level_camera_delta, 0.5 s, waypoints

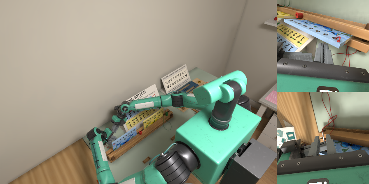R -235 1116 837, -47 79 -39, 61 62 50, 18. L -227 1138 788, 48 79 39, -61 62 -50, 3. Base. Camera 1279, -3 66 75, 100 5 0

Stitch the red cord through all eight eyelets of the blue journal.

R488523487497501498500 L500500500500500500497 B500500500
